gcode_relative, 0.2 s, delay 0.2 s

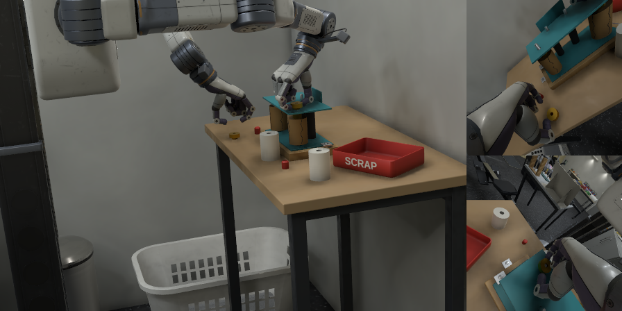R 545 -50 113, 0 0 -100, -90 -44 0, 19, tips 17 23 106, 17 70 108, 6 43 74, -10 41 66, -21 39 60. L 439 178 39, 0 0 -100, -100 -1 0, 21, tips 16 -22 106, 17 -73 107, 7 -44 74, -10 -40 66, -21 -39 59. Base. Camera -4 -1795 540, 21 94 -28, 97 -24 -8

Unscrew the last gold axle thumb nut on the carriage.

T1 G91 G1 X1.7 Y-0.3 Z-0.4 A0.1 B0.1 C-23.4 S19.0
T2 G91 G1 X0.0 Y0.0 Z0.0 A0.0 B0.0 C0.0 S21.7
